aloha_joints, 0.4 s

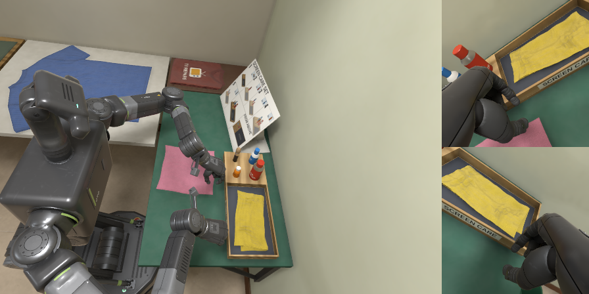R joints 94 42 -96 121 -130 75 -91, 469 -99 115, 1 11 -99, 100 0 1, 11, tips 15 29 125, 15 66 126, 7 43 74, -10 40 66, -22 39 60. L joints 74 43 -73 121 44 -85 75, 471 111 115, 1 -10 -99, -100 0 -1, 11, tips 15 -28 125, 15 -65 125, 7 -43 74, -10 -40 66, -21 -39 60. Torso joints 260. Base. Camera 348 -402 1002, 14 61 -78, 99 -3 15
[1.287, 0.745, -1.267, 2.118, 0.776, -1.483, 1.317, 0.12, 0.015, -0.028, 0.125, 0.015, -0.065, 0.125, 0.007, -0.043, 0.074, -0.010, -0.040, 0.066, -0.021, -0.039, 0.060, 1.641, 0.724, -1.678, 2.111, -2.271, 1.305, -1.596, 0.11, 0.015, 0.029, 0.125, 0.015, 0.066, 0.126, 0.007, 0.043, 0.074, -0.010, 0.040, 0.066, -0.022, 0.039, 0.060, 0.260, 0.000, 0.000, 0.000]

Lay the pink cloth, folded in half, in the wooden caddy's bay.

[1.203, 1.114, -1.191, 2.315, 0.871, -1.340, 1.203, 0.12, 0.015, -0.028, 0.124, 0.015, -0.065, 0.125, 0.007, -0.043, 0.075, -0.010, -0.041, 0.066, -0.021, -0.039, 0.060, 1.621, 0.432, -1.658, 2.151, -2.288, 1.533, -1.332, 0.12, 0.015, 0.029, 0.125, 0.015, 0.066, 0.126, 0.006, 0.043, 0.074, -0.010, 0.040, 0.066, -0.021, 0.039, 0.060, 0.260, 0.000, 0.000, 0.000]
